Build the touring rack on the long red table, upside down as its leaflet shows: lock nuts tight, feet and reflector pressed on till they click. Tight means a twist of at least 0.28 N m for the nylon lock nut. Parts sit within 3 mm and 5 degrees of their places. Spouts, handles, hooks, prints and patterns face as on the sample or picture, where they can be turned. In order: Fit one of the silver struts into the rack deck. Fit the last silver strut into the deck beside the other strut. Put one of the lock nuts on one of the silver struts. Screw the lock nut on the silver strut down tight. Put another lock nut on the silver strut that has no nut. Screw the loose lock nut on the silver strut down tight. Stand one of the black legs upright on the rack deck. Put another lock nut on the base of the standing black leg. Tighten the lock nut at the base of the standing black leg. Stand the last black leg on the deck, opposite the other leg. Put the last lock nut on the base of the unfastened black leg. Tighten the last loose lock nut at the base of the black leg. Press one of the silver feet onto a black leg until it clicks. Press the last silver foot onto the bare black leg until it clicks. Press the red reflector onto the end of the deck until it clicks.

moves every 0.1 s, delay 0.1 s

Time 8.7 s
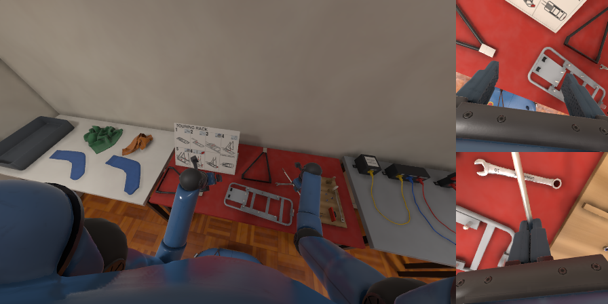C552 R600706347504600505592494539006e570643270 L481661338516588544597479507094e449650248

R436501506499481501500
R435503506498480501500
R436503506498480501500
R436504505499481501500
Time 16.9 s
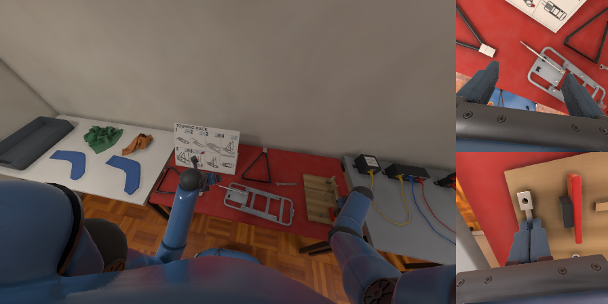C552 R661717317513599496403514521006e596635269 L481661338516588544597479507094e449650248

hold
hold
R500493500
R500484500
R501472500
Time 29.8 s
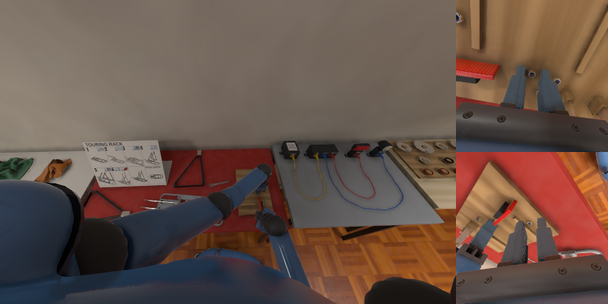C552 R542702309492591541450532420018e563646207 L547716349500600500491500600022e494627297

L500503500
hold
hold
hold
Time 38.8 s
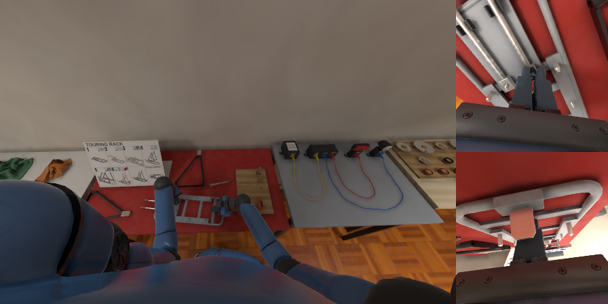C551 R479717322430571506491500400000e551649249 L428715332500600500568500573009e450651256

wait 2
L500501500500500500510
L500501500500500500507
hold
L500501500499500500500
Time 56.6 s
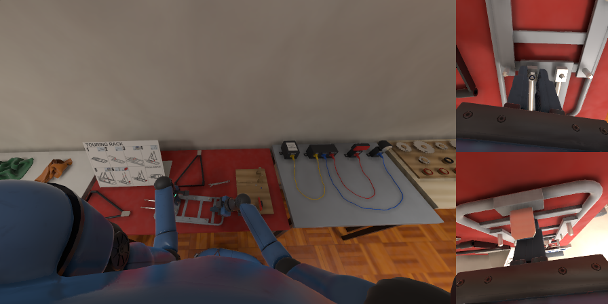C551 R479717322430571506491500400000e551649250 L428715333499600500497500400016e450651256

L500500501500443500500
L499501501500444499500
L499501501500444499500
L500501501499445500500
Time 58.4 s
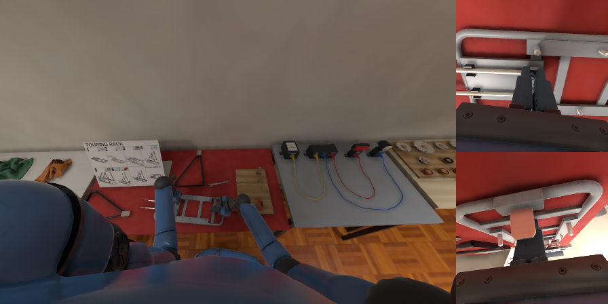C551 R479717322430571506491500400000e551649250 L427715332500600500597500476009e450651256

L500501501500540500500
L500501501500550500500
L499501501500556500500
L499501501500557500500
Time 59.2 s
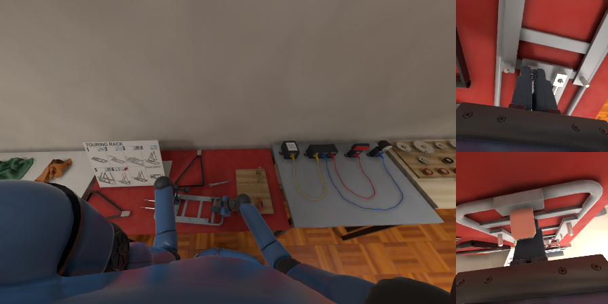C551 R479717322430571506491500400000e551649250 L427715332500600500483500401009e450651256

L499501501500557500500
L499501501500558500500
L499501501500558500500
L499500501500557500500
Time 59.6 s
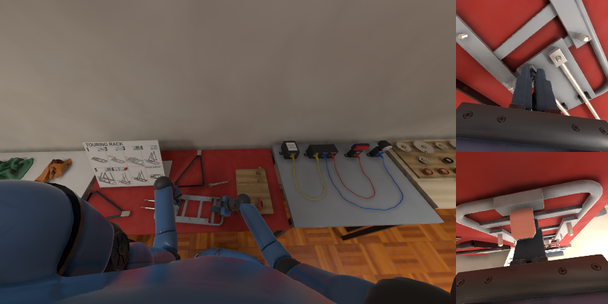C551 R479717322430571506491500400000e551649250 L427715332500600500414500449009e450651256

L500500501500557500500
L500500501500557500500
L500500501500557500500
L500500501500557501500
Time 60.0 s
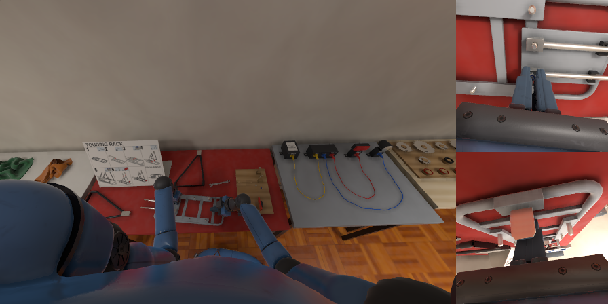C551 R479717322430571506491500400000e551649249 L428715332500600500405500531009e450651256

L499500501500557500500
L499500501500558500500
L500500501500558500500
L500500501500557500500
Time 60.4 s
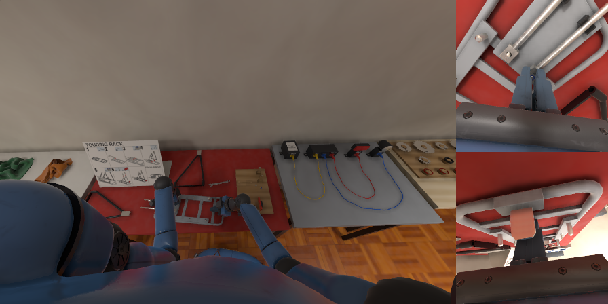C551 R479717322430571506491500400000e551649250 L427715332500600500462500593009e450651256

L500500501500557500500
L500500501500557500500
L500500501500551500500
L500500501500539500500
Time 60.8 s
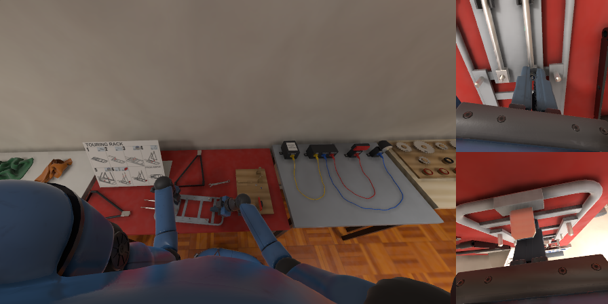C551 R479717322430571506491500400000e551649249 L428715332500600500544500590009e450651256

L500500501500525500500
L500500501500511500500
hold
hold
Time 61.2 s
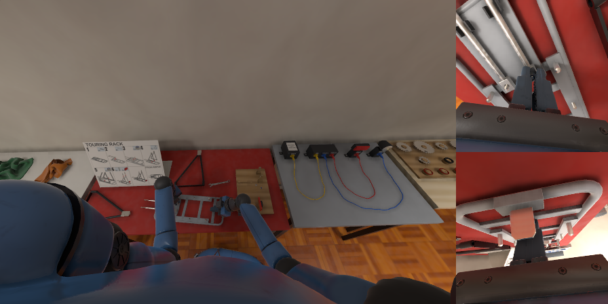C551 R479717322430571506491500400000e551649249 L428715332500600500569500573009e450651256

L500500501500500500510
L500500501500500500507
hold
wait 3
L499501501500498500500
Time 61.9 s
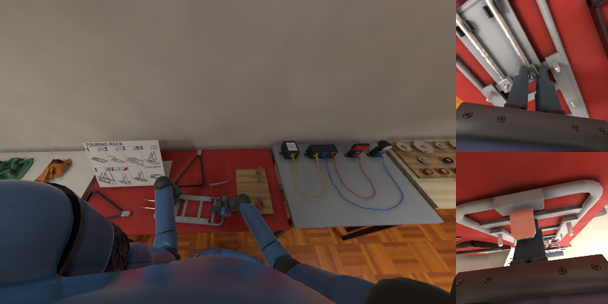C551 R479717322430571506491500400000e551649250 L428715332500600500569500573016e450651256

L499501501500484500500
L500501501500467500500
L500500501500454500500
L499500501500447500500
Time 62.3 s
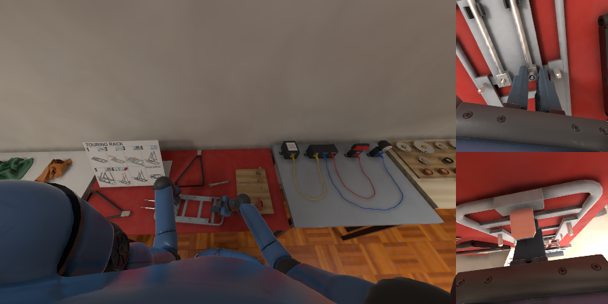C551 R479717322430571506491500400000e551649250 L428715332500600500531500595016e450651256

L499501501499444500500
L500501501499443499500
L500501501500443500500
L500501501500444500500
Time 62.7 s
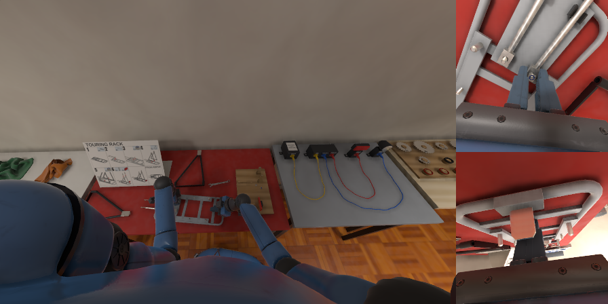C551 R479717322430571506491500400000e551649250 L427715332500600500449500586016e450651256

L500500501500444500500
L499500501500443500500
L500501501500443500500
L500501501500443500500
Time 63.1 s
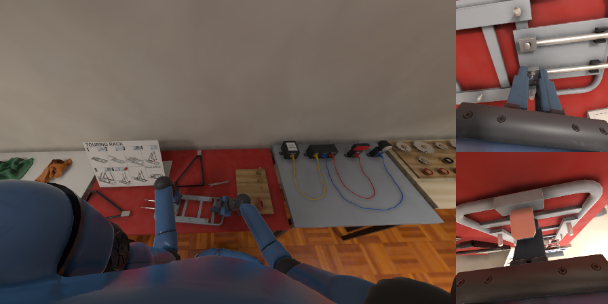C551 R479717322430571506491500400000e551649250 L427715332500600500402500518016e450651256

L500501501500443499500
L500500501500444499500
L499500501500444500500
L499501502500443500500
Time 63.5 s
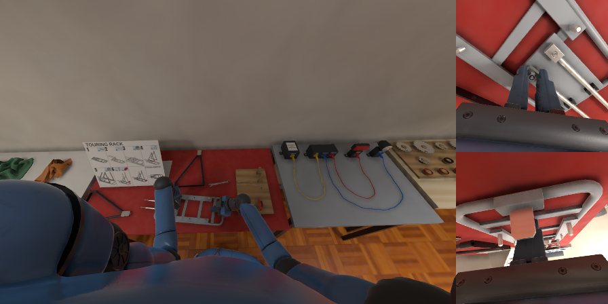C551 R479717322430571506491500400000e551649250 L428715332500600500416500446016e450651256

L500501501500443500500
L500500501500443500500
L500500501500444499500
L500501501500444499500
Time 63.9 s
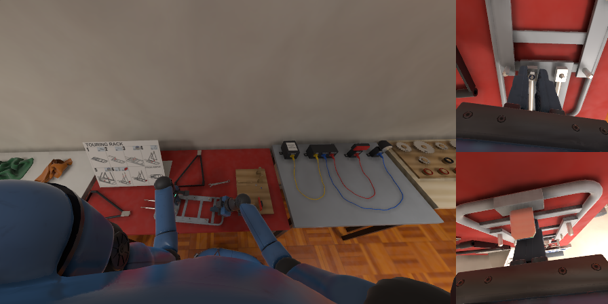C551 R479717322430571506491500400000e551649250 L427715332500600500496500400016e450651256

L500501501499443500500
L500501501499443500500
L499501501500443500500
L499501501500445500500
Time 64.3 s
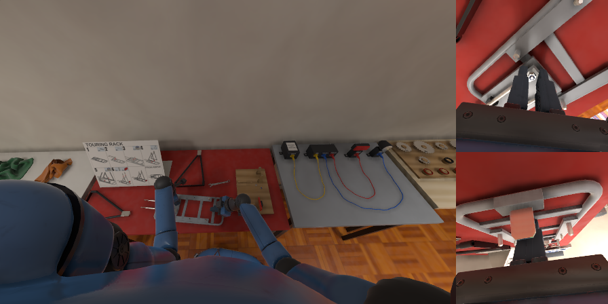C551 R479717322430571506491500400000e551649250 L427715332500600500573500432016e450651257

L500500501500455500500
L500500501500468500500
L500501501500483500500
L500501501500494500500
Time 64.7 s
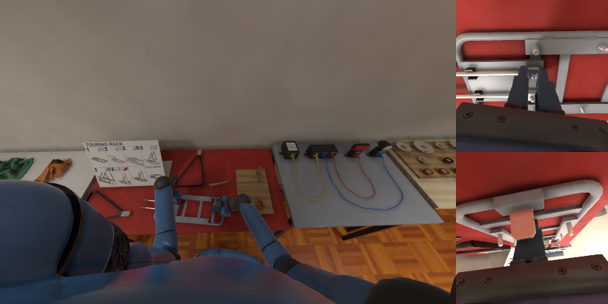C551 R479717322430571506491500400000e551649250 L427715332500600500597500476016e450651257

hold
hold
L499500501500501500484
hold
L500501501
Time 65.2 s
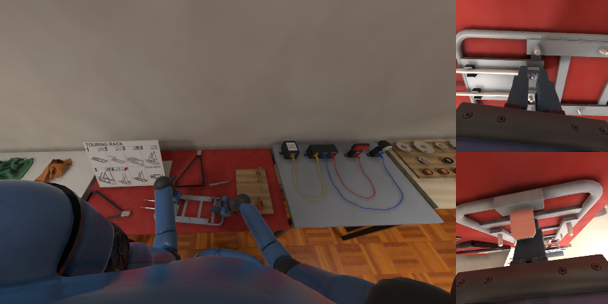C551 R479717322430571506491500400000e551649250 L427715332500600500597500476013e450651256

hold
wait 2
L500501501500502500500
L500501501500516500500
L500502501500532500500
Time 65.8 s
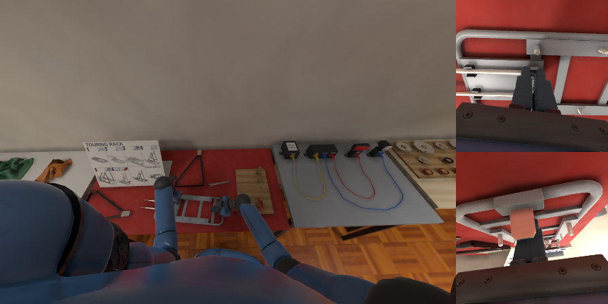C551 R479717322430571506491500400000e551649250 L428715332500600500596500472009e450651256

L500502501500544500500
L500502501499551500500
L500502501499554500500
L500501501500555500500
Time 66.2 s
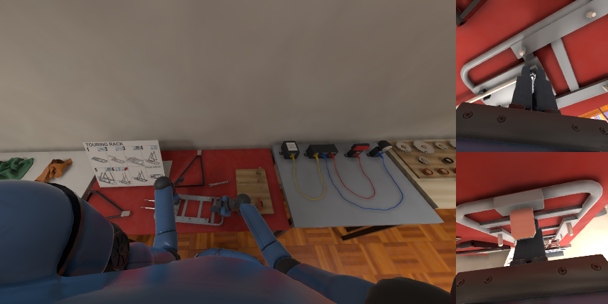C551 R479717322430571507491500400000e551649250 L427715333500600500557500418009e450651257

L500501501500555500500
L500501501500555500500
L500501501500555500500
L500501501500554500500
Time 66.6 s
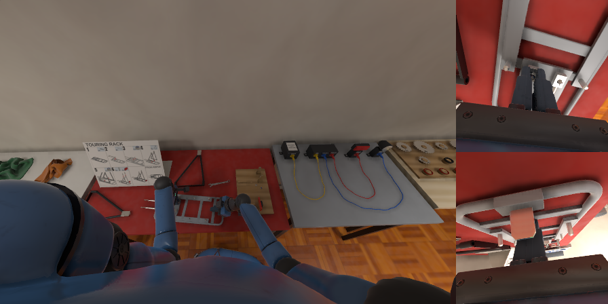C551 R479717322430571506491500400000e551649250 L427715332500600500479500402009e450651256

L500501501500554500500
L500501501499555500500
L500501501499555500500
L500501501500555500500
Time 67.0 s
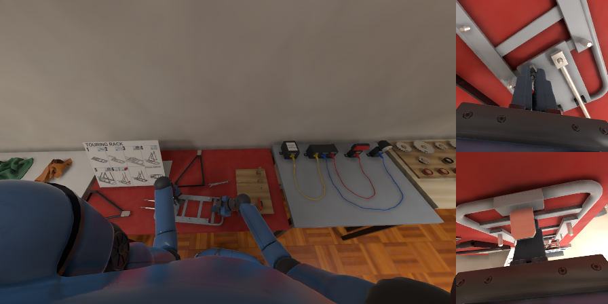C551 R479717322430571506491500400000e551649250 L428715333500600500414500449009e450651257

L500501501500555500500
L500501501500555500500
L500501501500554500500
L500501501500554500500
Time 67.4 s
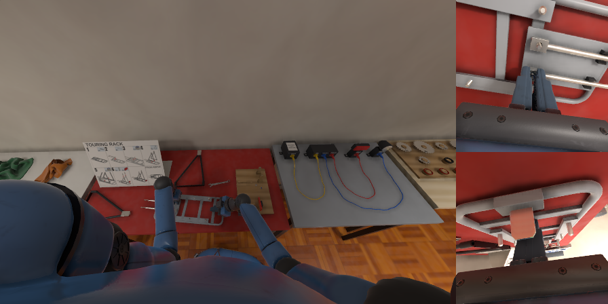C551 R479717322430571506491500400000e551649250 L428715333500600500402500518009e450651257

L500501501500555500500
L499501501500553500500
L499501501500544500500
L499501501500531500500
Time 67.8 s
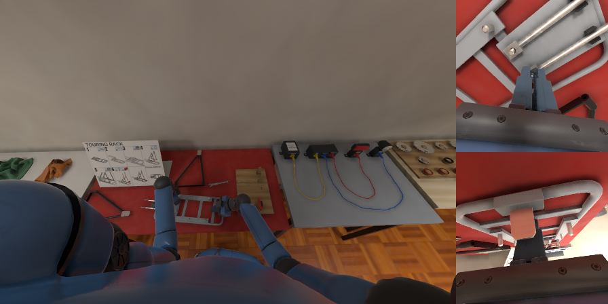C551 R479717322430571506491500400000e551649250 L428715332501600500452500588009e450651257

L499501501500517501500
hold
L500501501500502500500
hold
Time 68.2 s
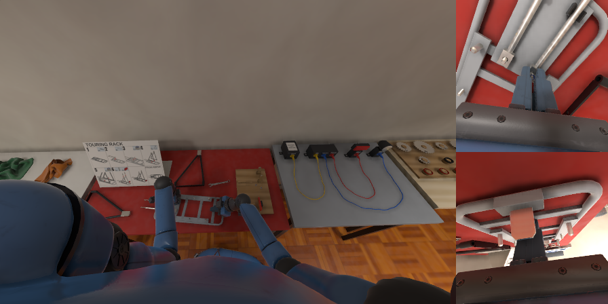C551 R479717322430571506491500400000e551649250 L427715332500600500471500596009e450651257

L499501501500501500510
L499501501500501500507
hold
hold
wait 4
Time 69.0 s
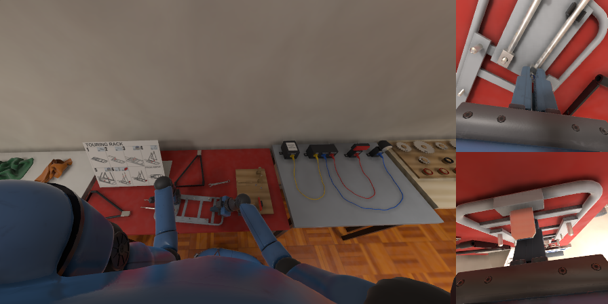C551 R479717322430571506491500400000e551649250 L427715332500600500472500596016e450651257

hold
hold
L501501501500497500500
L501501501500495500500
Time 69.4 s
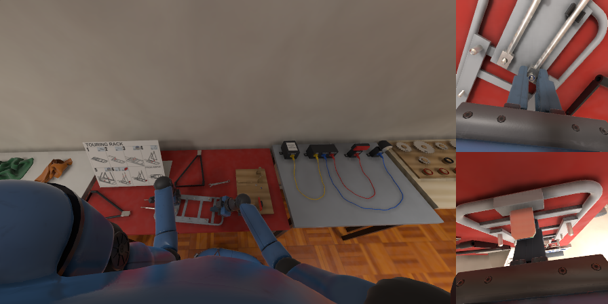C551 R479717322430571506491500400000e551649250 L427715332500600500472500596016e450651256

L500501501500495500500
L500501501500495500484
hold
hold
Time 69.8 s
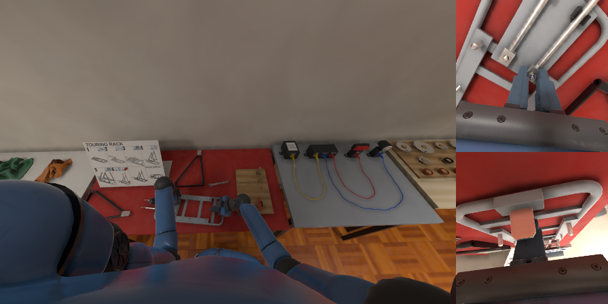C551 R479717322430571506491500400000e551649250 L428716332500600500464500593016e450651256

hold
L500500501
hold
L500500501500501500500
L500500501500509500500
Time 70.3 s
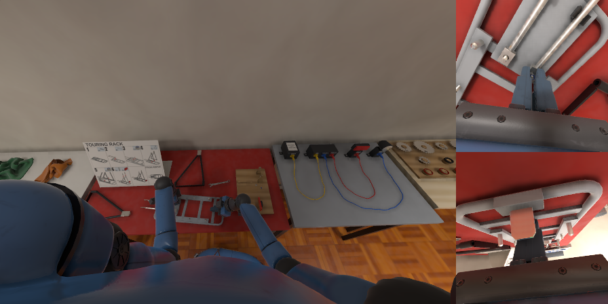C551 R479717322430571506491500400000e551649249 L428715332500600500464500593009e450651256

L500500501500517500500
L500500501500519500500
L500500501500516500500
L500500501500510500500
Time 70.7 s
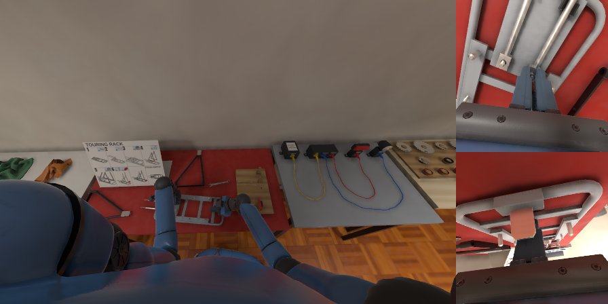C551 R479717322430571506491500400000e551649250 L428716332500600500487500599009e450651256

hold
hold
L499500501500501500510
L499500501500501500507
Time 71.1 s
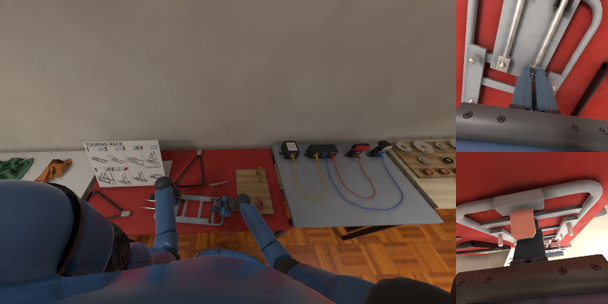C551 R479717322430571506491500400000e551649249 L428716332500600500491500600009e450651256

hold
hold
L500501501
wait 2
L500501501499498500500
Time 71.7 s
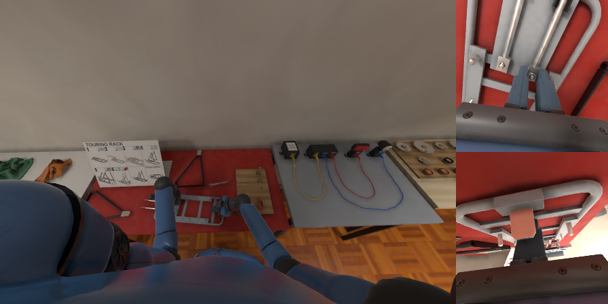C551 R479717322430571506491500400000e551649250 L428715332500600500491500600016e450651256

L500501501499495499500
L500501501500495499500
L499501501500495500484
hold
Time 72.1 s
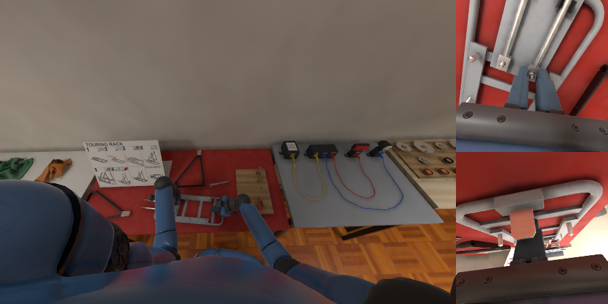C551 R479717322430571506491500400000e551649250 L428716332501600500486500599016e450651257

hold
hold
hold
hold
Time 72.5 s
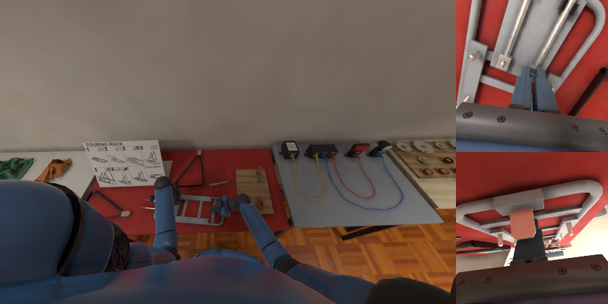C551 R479717322430571506491500400000e551649250 L428716332500600500483500599009e450651257

L500500501500501500500
L500500501500509500500
L500500501500516500500
L500500501500519500500
